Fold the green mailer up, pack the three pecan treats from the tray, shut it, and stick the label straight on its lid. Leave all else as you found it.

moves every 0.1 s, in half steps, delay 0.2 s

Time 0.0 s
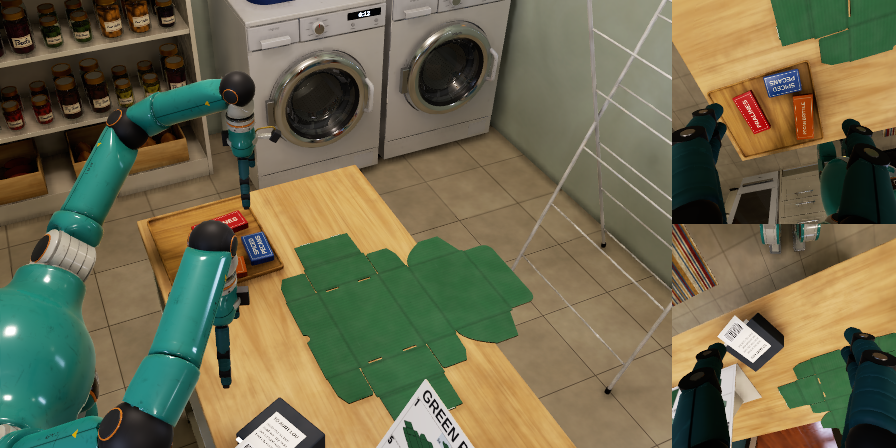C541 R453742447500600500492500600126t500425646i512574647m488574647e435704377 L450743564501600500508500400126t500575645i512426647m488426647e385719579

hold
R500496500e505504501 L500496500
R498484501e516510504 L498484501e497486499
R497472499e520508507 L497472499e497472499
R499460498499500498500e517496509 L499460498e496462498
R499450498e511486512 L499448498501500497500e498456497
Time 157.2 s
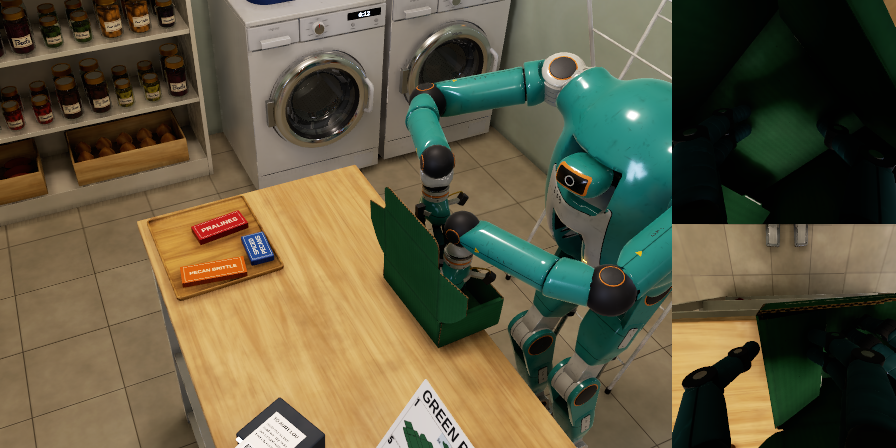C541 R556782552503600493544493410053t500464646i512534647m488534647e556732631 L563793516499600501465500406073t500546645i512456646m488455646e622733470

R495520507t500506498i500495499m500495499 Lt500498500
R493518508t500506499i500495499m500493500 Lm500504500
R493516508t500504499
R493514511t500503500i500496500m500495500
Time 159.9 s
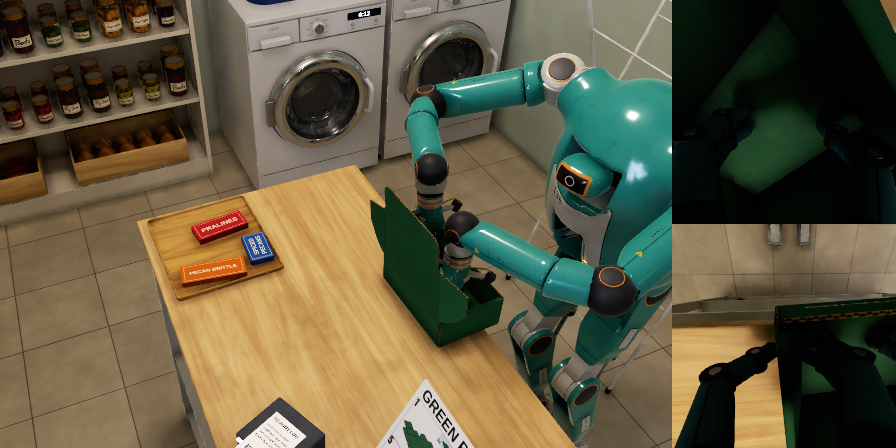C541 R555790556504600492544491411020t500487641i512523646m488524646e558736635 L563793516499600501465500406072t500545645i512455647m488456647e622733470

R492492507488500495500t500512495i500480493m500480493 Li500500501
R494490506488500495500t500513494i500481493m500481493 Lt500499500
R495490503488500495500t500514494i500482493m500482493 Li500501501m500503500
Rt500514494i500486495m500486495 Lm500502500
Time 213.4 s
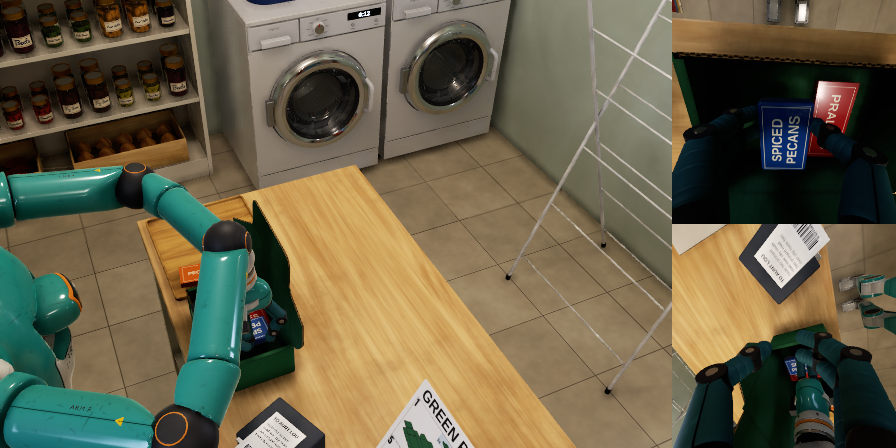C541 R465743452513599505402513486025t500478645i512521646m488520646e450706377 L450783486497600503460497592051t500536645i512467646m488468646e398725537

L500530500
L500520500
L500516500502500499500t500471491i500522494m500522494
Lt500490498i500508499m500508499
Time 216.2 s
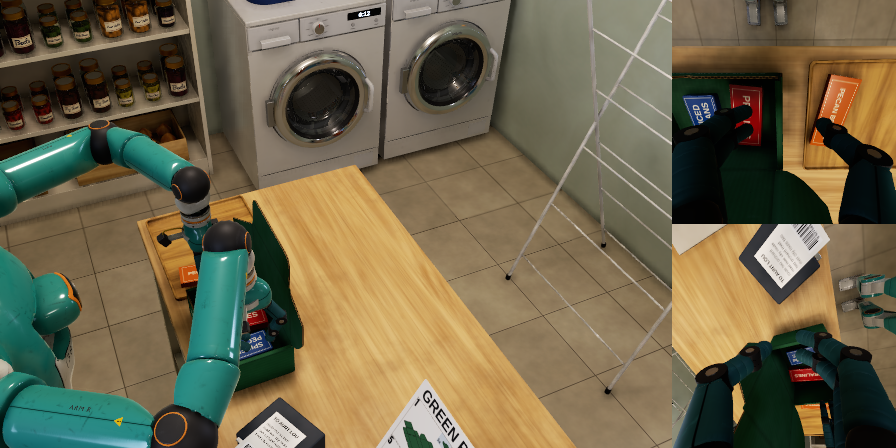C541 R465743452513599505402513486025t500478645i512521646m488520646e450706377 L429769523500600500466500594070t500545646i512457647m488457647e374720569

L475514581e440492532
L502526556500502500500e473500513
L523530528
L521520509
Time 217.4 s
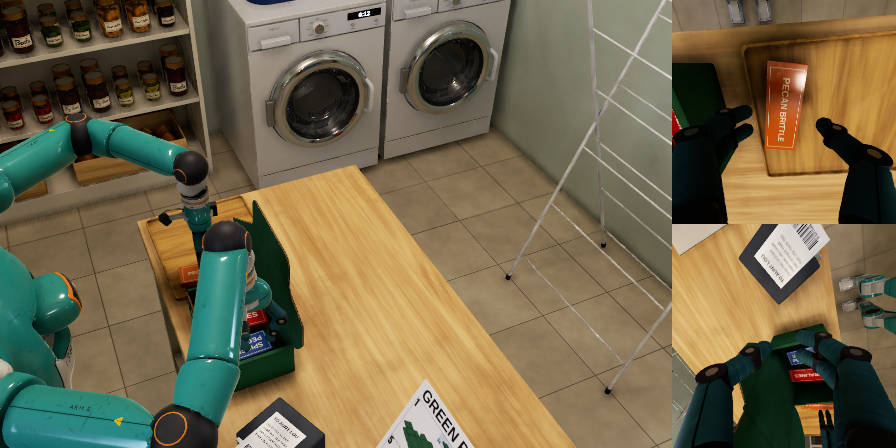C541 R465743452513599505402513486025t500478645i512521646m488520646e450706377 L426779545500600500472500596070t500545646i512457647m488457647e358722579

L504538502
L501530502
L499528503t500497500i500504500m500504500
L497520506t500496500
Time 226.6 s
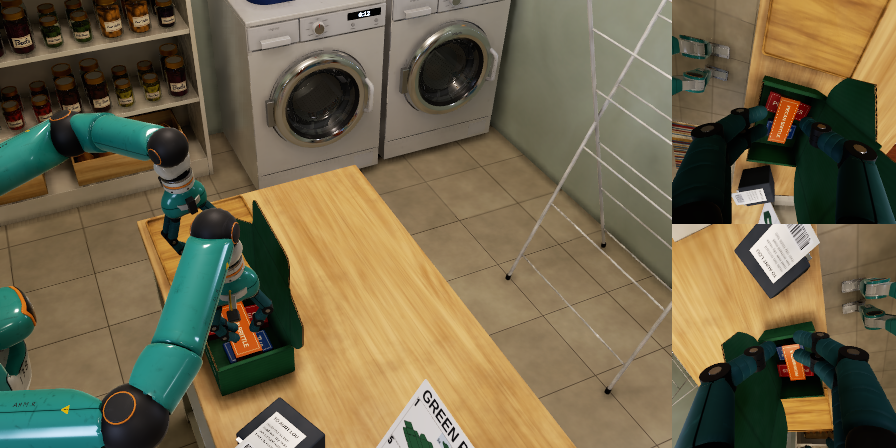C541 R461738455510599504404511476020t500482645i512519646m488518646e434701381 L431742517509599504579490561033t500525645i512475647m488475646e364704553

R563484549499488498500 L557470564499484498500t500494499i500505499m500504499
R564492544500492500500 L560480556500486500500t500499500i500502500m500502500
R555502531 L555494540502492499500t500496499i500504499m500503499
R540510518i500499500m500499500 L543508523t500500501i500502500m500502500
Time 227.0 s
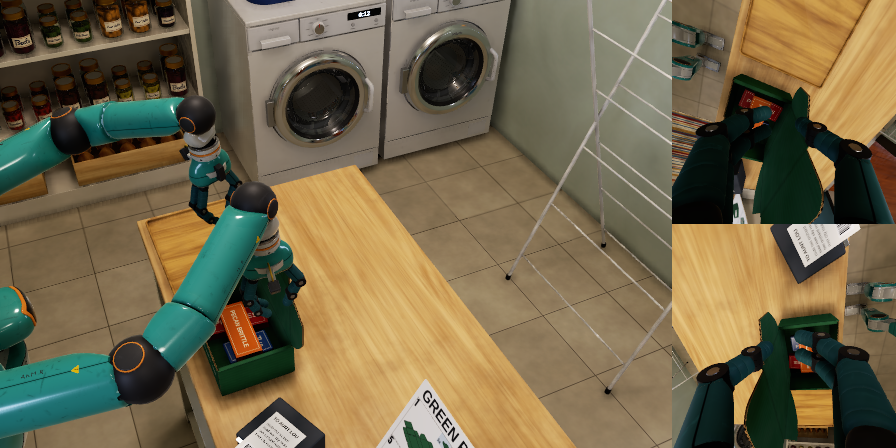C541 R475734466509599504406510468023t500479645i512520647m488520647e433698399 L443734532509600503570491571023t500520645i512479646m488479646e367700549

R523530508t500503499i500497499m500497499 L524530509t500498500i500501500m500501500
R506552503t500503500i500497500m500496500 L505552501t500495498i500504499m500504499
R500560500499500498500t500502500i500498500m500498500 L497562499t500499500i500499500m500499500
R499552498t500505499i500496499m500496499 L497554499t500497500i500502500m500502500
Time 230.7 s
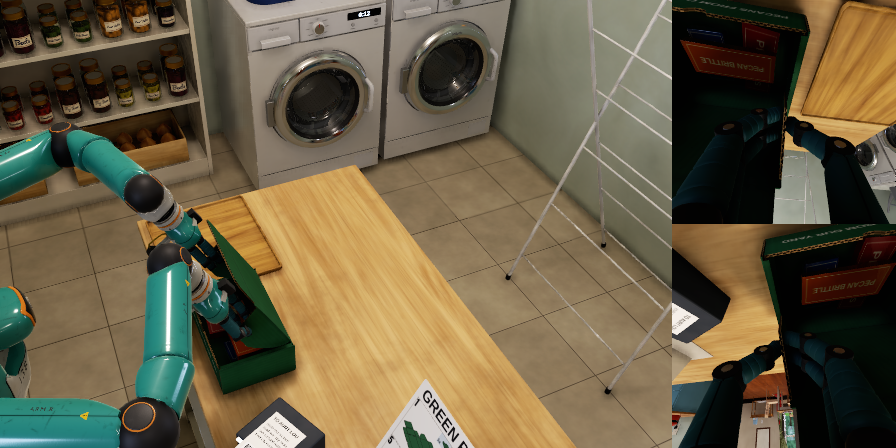C541 R455759471548586520467496594000t500492645i512506646m488509647e435715384 L436759518547585521453504588000t500507645i512493647m488492646e357717560

R483538491510500478500 L482538492509500479500
R490532494 L488532495506500490500
R494526497501500497500 L492528498
R497516499 L497518499500500500500
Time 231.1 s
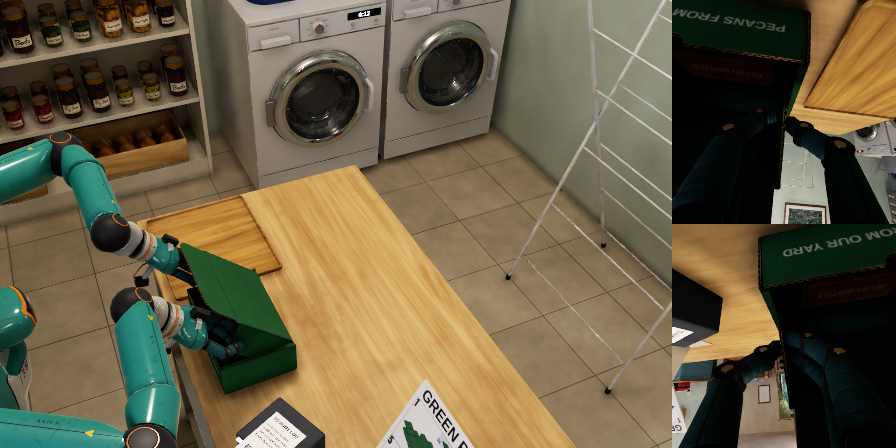C541 R451767469566569529466493594000t500492645i512506646m488508646e434724380 L431767516566569528455507589000t500507645i512493647m488492646e352725563

hold
hold
R503496498497498499500t500509496i500495498m500492497 L501498502502502503500t500491495i500508496m500505498
R504492500495496499500t500503499i500498499m500497499 L502494503505504504500t500497499i500503499m500502500
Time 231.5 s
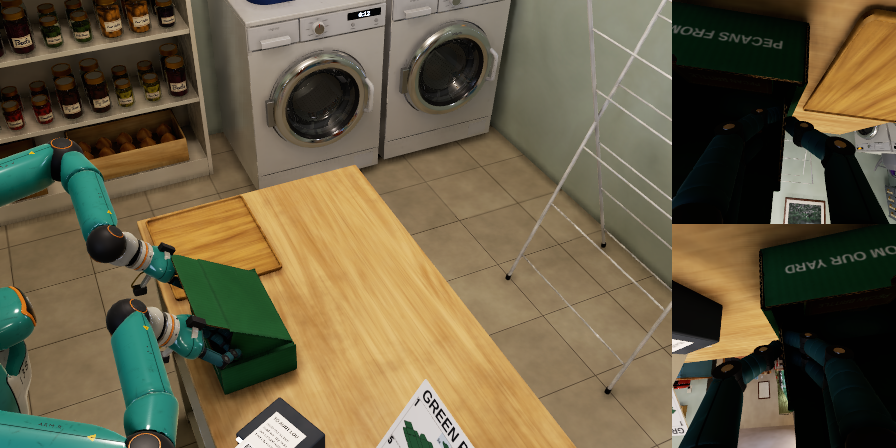C541 R450771468567568529466493594000t500492645i512506646m488508646e434726380 L430770516568568529455507589000t500507645i512493647m488492646e352728563

R504488500t500499500i500501500m500501500 L505490504t500501500i500499500m500499500
R505486501t500498500i500502500m500502500 L505486504t500502500i500498500m500498500
R505482501t500497500i500504500m500503500 L505482504t500503500i500496500m500497500
R503476501t500496500i500505500m500504500 L504478502t500503500i500495500m500496500
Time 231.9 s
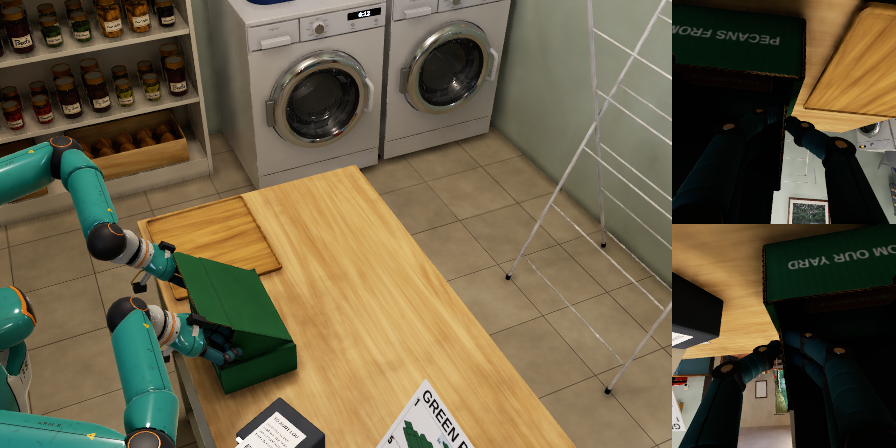C541 R451769468567568529464496593000t500491646i512507646m488509646e434725380 L430769516567568529457504590000t500509645i512492647m488491646e352726563

R491468496497498506500t500493500i500508500m500507500 L493468495499500505500t500508500i500492500m500494500
R479458491494498510500m500505500 L480456489497500511500t500508500
R467450487496500509500 L469450486496500509500t500505500m500496501
R463450487497498506500t500496500i500504501m500503500 L466452489495502507500t500503500i500496500m500496501
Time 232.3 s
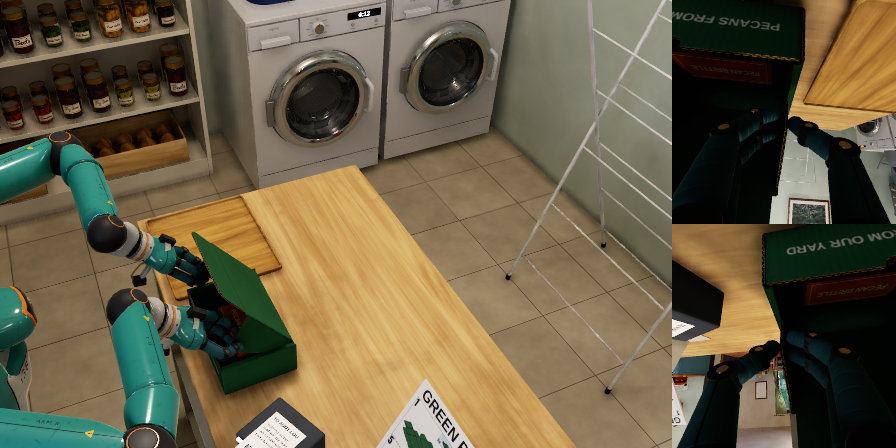C541 R451764468566570529464496593010t500486646i512512646m488513646e434722379 L430764516566569529457504590009t500514645i512487647m488487646e352723563

R473454493489488504500t500495500i500505501m500505500 L475466512488508507500t500510500i500489500m500488500e462470526
R487456501477476504500 L488484539479516507500t500518500i500482500m500481500e423476547
R489446509463460508500i500503500 L489492569465526511500t500517500i500483500m500482500e381482562
R485432511454446508500 L489490585454532513500e365480554
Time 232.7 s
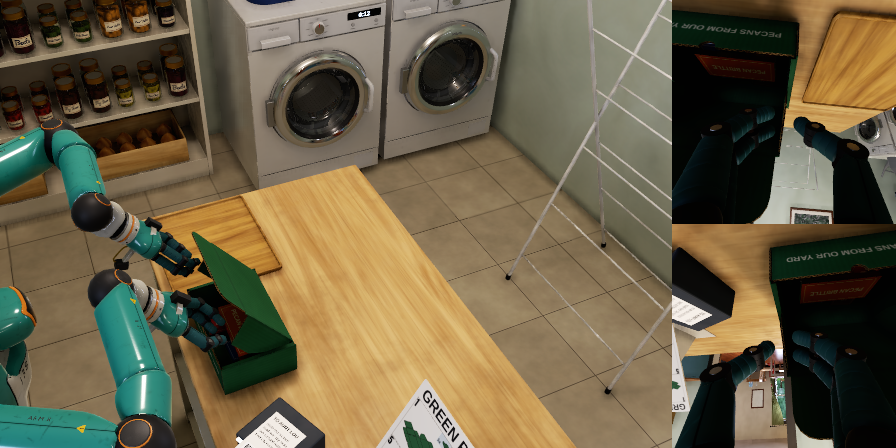C541 R444753465561574528460499592021t500480646i512518647m488518646e434714379 L424754515562575523459506591023t500521646i512480647m488481647e349716566

R481430520453440506500 L489488578459530510500
R480432530454438501500 L499486558468522505500
R480444541456434495500 L520504546470516504500
R482450552463434491500 L543514542470512501500
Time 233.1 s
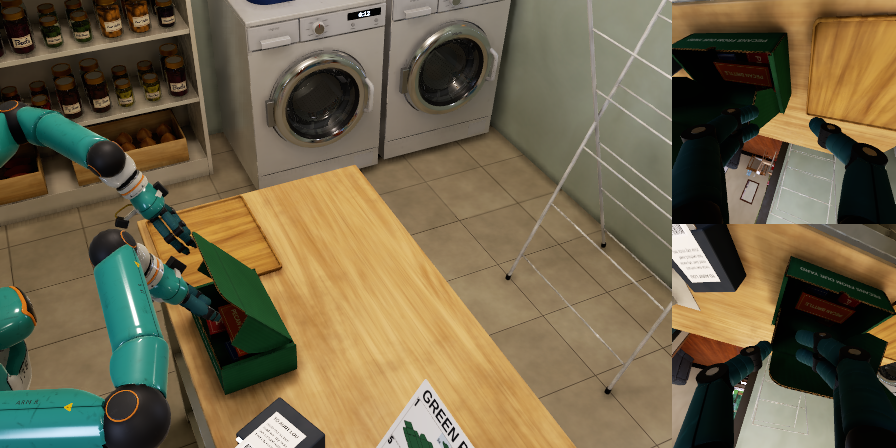C541 R440740468549584523430523568026t500478646i512521647m488521646e434700383 L421752530557581489477529593056t500537646i512464647m488464647e324712576

R484458553469442490500 L558520545468512500500
R485464546473450490500 L566524550463514500500
R486470540476454491500 L566524550461514500500
R490478543482462492500 L560524537465512499500
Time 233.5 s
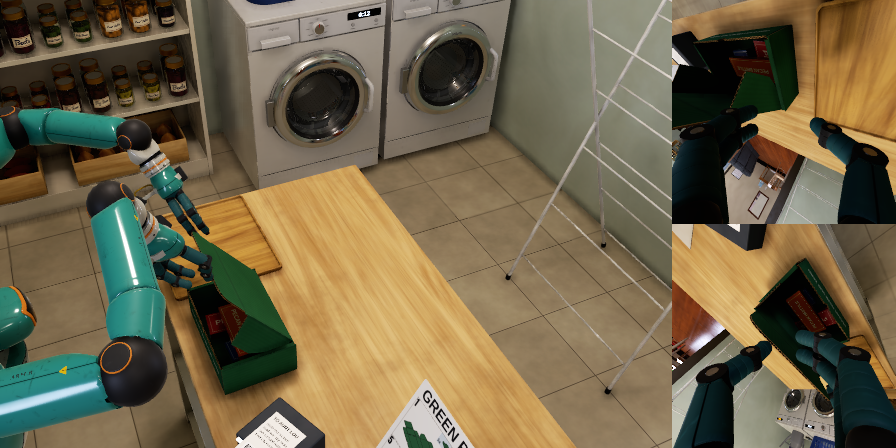C541 R436729478544588519411540519026t500478646i512521647m488521646e432691396 L429754539553576464486550585057t500538645i512463647m488463647e325718576

R494488545486470492500 L553524525471510498500
R495490547488472491500 L552524518473510497500
R495492544488474491500 L549522513475508496500
R498496533492482493500 L538522499482504497500
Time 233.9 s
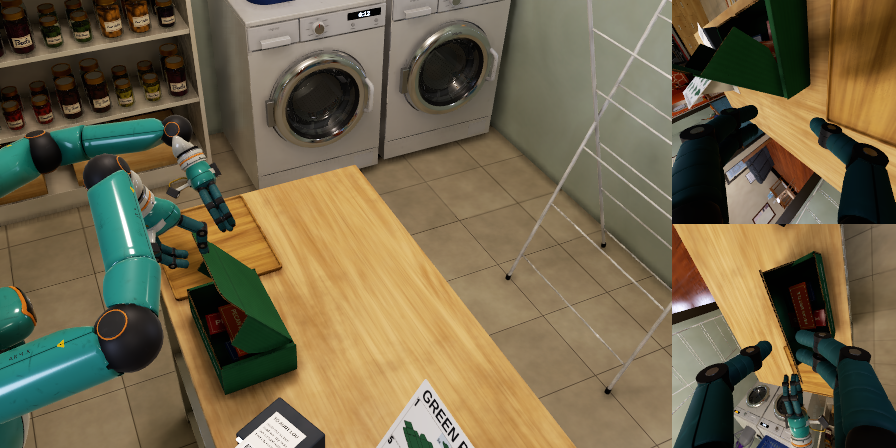C541 R433724487544588519413547486026t500478646i512521647m488521646e429687406 L442759547549563440494571570057t500538645i512463647m488463647e339729570

R500500523497490495500 L530520488486502496500
R501502518498494497500 L527520482488502495500
R501502518499494498500 L527520482490502494500
R501502518498494497500 L528520481488504495500
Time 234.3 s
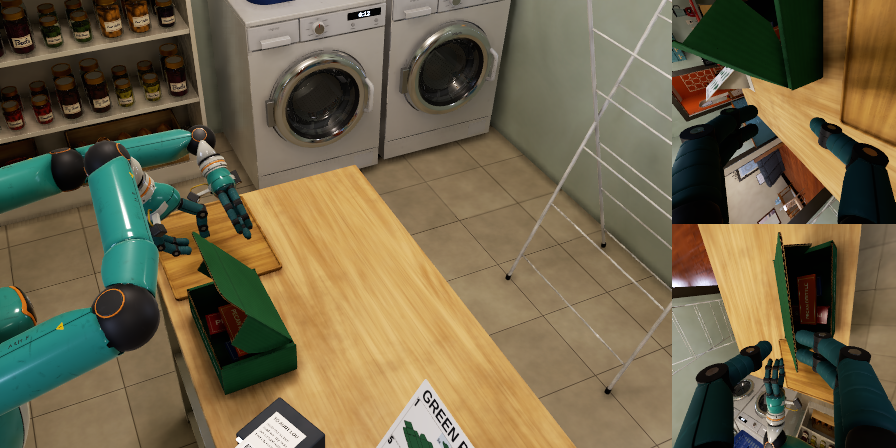C541 R433723495546587520418550471026t500478646i512521647m488521646e427686413 L450763547547551428500582558057t500538645i512463647m488463647e354733560

R501502518498494497500 L527520480486504496500e566484439
R499502514e494494510 L529524458488502495500e562488435
L533534428491502496500e536516450
L528530417492502498500e496538486
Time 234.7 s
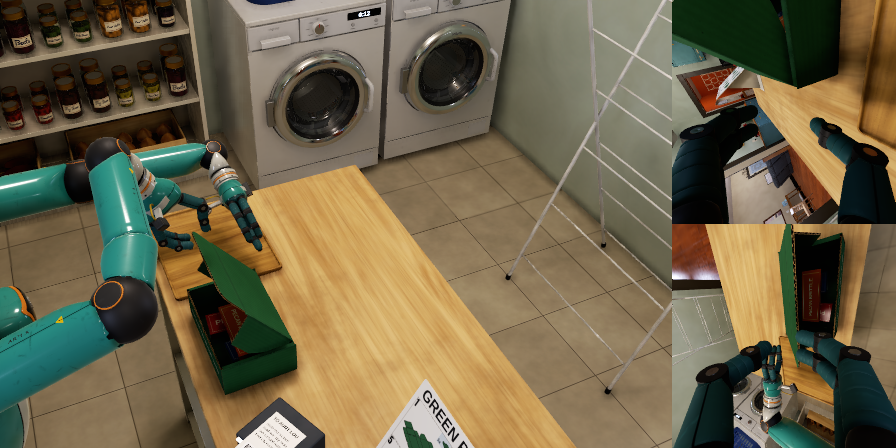C541 R433723499547586520421551466026t500478646i512521647m488521646e426686416 L456767542546542422505587549057t500538645i512463647m488463647e366732549

L513526430e471552517
L503514452499500498500e467542526
L499504475e479520516
Le494508506
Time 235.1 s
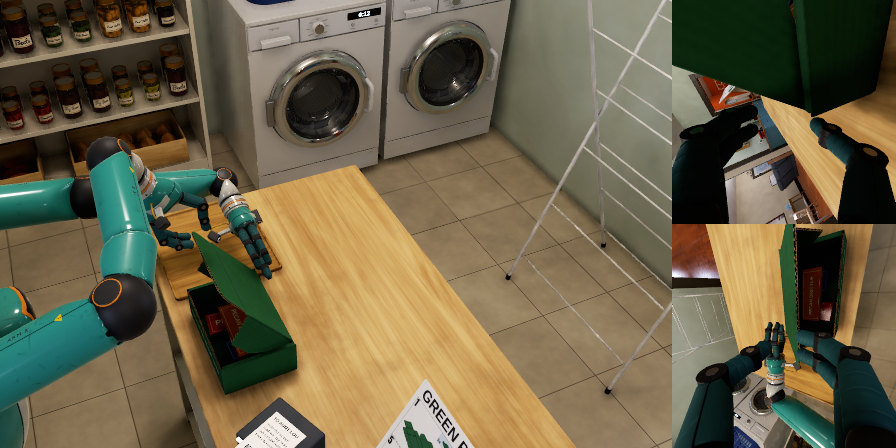C541 R433724500547586520421551466026t500478646i512521647m488521646e425685416 L462773526546537419507589544057t500538645i512463647m488463647e367739544

R502500499
hold
hold
hold
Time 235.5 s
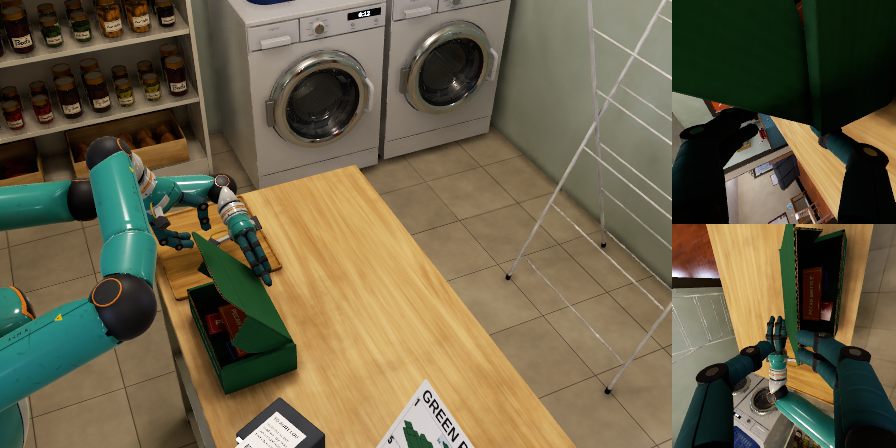C541 R433723500547586520421551466026t500478646i512521647m488521646e425685416 L462774523546536419508589544057t500538645i512463647m488463647e365742546

R494526497503498489500t500503499i500498499m500499499
R491552496508496482500t500508497i500494498m500495498
R500552500t500505500i500495500m500496500
R513534506502498496500t500503501
R513520506499500498500t500502501i500497501m500498501 L496500500500498500500
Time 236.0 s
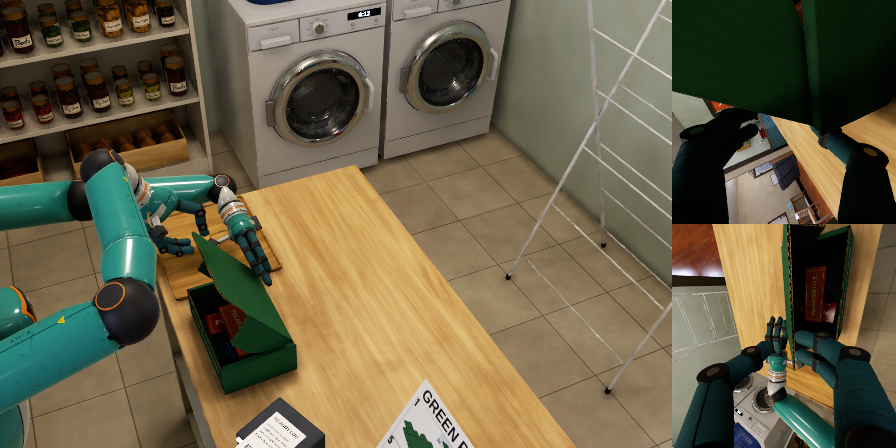C541 R432730499553581524426558467018t500483644i512518645m488518645e427689415 L462774523546536419508589544057t500538645i512463647m488463647e365742546

R506512503t500504501i500496501m500497501 L489500497501496497500
R503504501t500504500i500495500m500496500 L486500496500498500500
Rt500505500i500495500m500495500 L489498497498500504500
Rt500505500i500494500m500495500 L496500498498500504500
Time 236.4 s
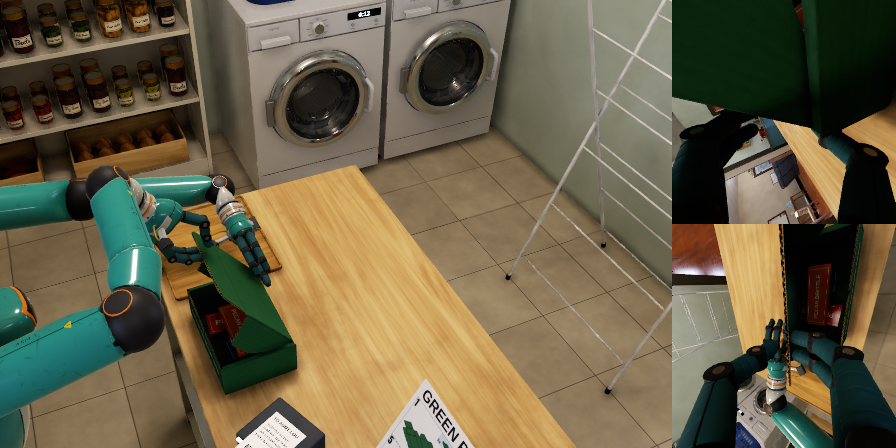C541 R434734500554581524426559467013t500485645i512514647m488516646e428691416 L461774523547536420508589545057t500538645i512463647m488463647e361744549

R500502500502500496500t500505500i500495500m500496500
R495506499509500479500t500505500i500494500m500495500
R488512495517500458500t500501500i500499500m500495500
R483520491524500445500t500500499m500495500 L499500498
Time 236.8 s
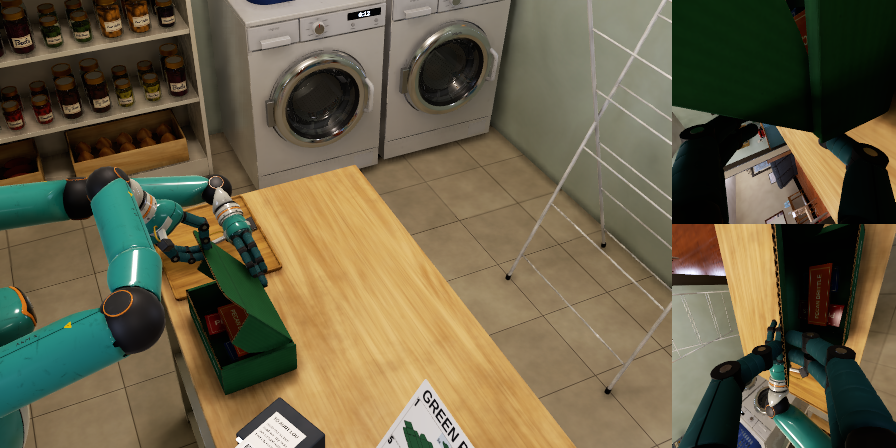C541 R434734500555580525427560467002t500491646i512509647m488511647e428691415 L460774522547536419506590544058t500538645i512463647m488463647e360744550

R479530491527500438500t500508496i500494497m500497498
R479536491527500438500t500519491i500487494m500491495
R480542493525500444500t500527485i500481491m500486492
R485546495519500457500t500528484i500481491m500484493
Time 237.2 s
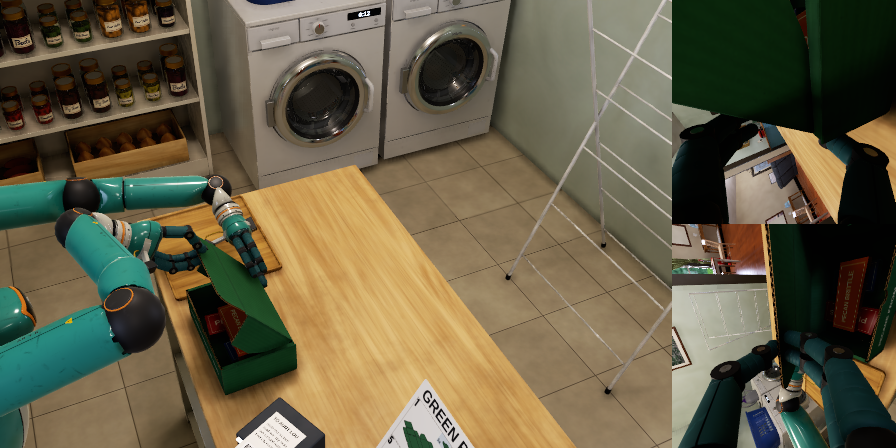C541 R431737499579549536455587479001t500489646i512507647m488507647e427693418 L459774522547536419506590544058t500538645i512463647m488463647e360744550

R492548498513500470500m500485493
R498546501507500480500
R505548504505500488500m500487494
R511544507 L499502498499500503500
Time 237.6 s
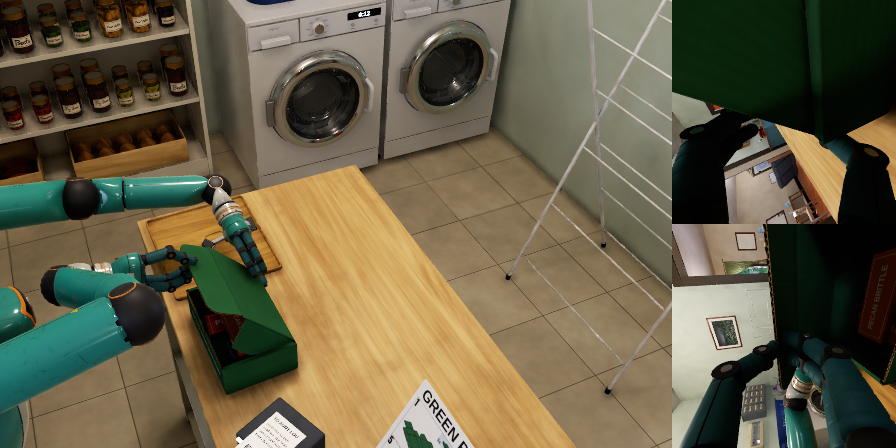C541 R428744497590514541487599494000t500490646i512505646m488505645e424702428 L459774522547536420506590544059t500539646i512463647m488463647e360744550

R513538506t500525485i500481490m500485492 Lt500498500
R513530506
R513528506t500518491i500484492m500487494
R511526507t500506498i500494498m500495498 L499500498501498497500
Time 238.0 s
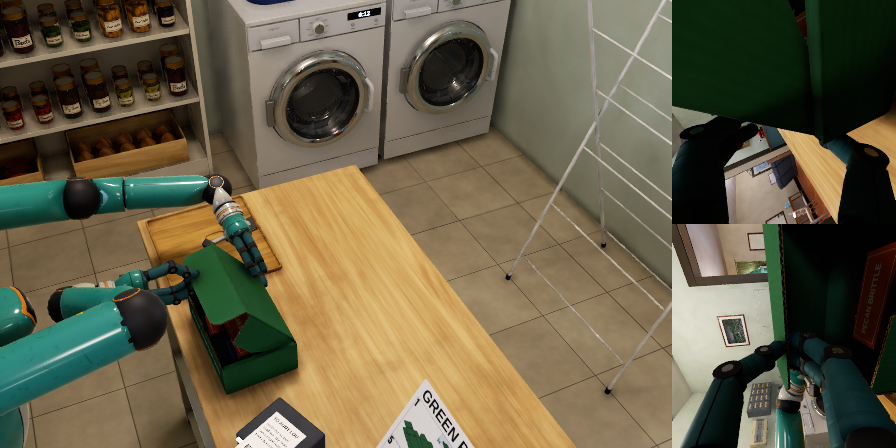C541 R428753498591508542492600497000t500493644i512507647m488507646e424709431 L459774522547536419506590544058t500539645i512463647m488463647e360744550

R510524506t500498501i500500499m500500499 L497500499501498495500
R507522505496502505500t500496501i500501499m500501499 L496502498501500495500
R506524503493502508500t500499501i500498499m500498499 L496502498501500495500
R503528501493500516500t500499500i500499499m500499499 L496502498504500491500t500498500
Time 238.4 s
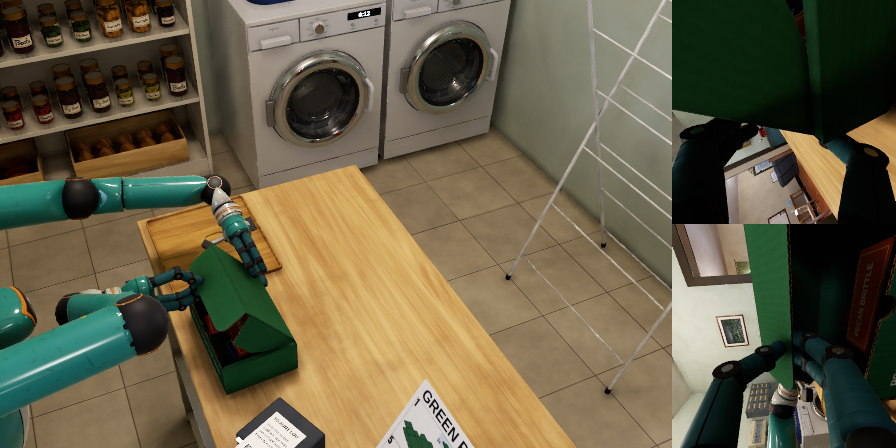C541 R430757499591508542492600497000t500494644i512510649m488510647e423712431 L459774522548536420508589545058t500539646i512463647m488463647e359745551

R498532501491500521500t500495500i500505499m500504499 L495502496505500488500
R497534499486500529500t500490499i500509497m500508498e508496486 L494504497507500484500
R497528499485500534500t500491499i500509497m500508498 L494506497508500482500
R494520497483500535500t500493499i500505499m500505500 L493506495508500482500
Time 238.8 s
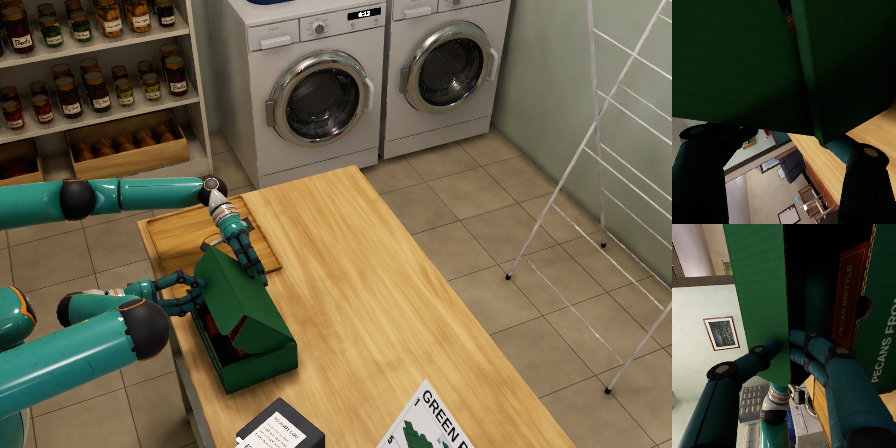C541 R430763499590518541483598493011t500485646i512513648m488514647e424714430 L459774522550535421514587548058t500538646i512463647m488463647e356747552

R494520497483500535500t500496500i500501500m500501500 L491508496510500481500
R494520497486500531500i500499501m500499501 L491508496510500481500t500501500i500501499
R496522498488500528500t500498501 L491510496510500481500
R496522498489500525500t500499501 L491512496510502481500
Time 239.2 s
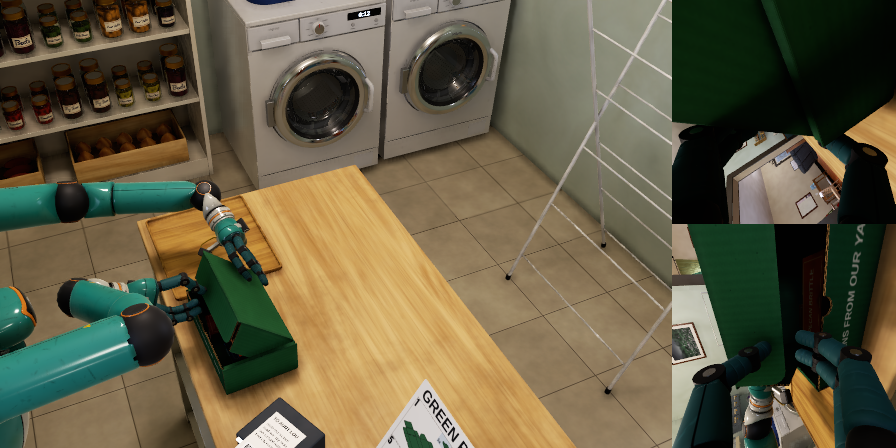C541 R428768498582544537460590482026t500477644i512520646m488520646e427712426 L458774522555532423526581553057t500537646i512462647m488463647e351751555

R496522498490500519500t500499502i500499500 L491512496510502481500
R494524497493500516500t500499502 L491512496511502482500i500501500
R494526497494502510500t500498502 L491512496509500483500e481514504
R495522499 L491512496509500483500e481514504
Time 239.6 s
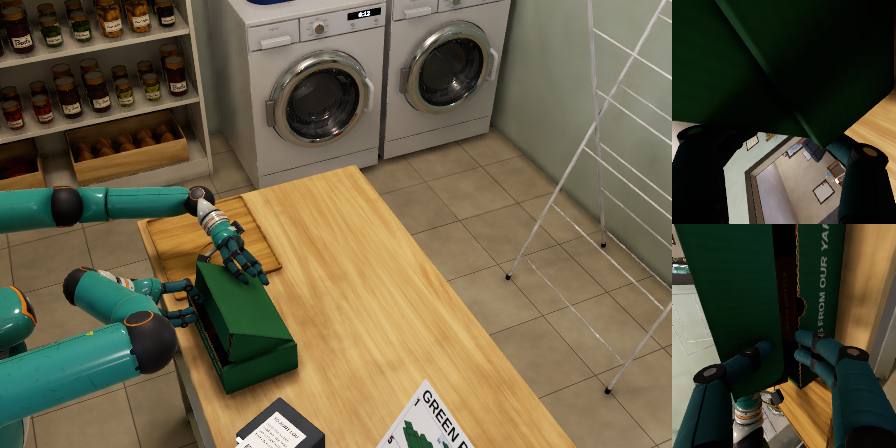C541 R426773497573560534445580475023t500479644i512519647m488519647e428712422 L457775521560529425537573558058t500538646i512463646m488463647e347755555

R495518499499500503500 L492512498509502483500
Rt500497502 L494510497507502489500
hold
R504500500 L495510499
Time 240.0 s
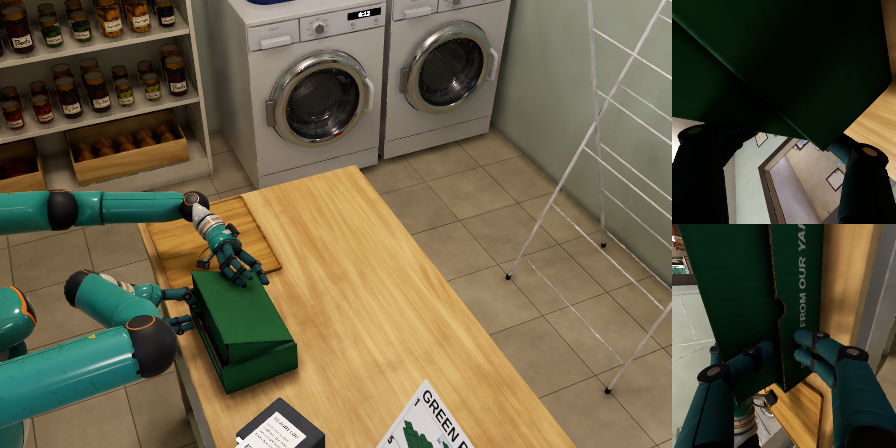C541 R424778496570564532442577474022t500480645i512519647m488519647e428715423 L456775521563525427545565562058t500538646i512463646m488463647e344757555

Rt500495501 Li500501501
L495510499502502499500
R502498499 L494512497505502493500
R496496498t500495501 L493514495508502486500i500501500
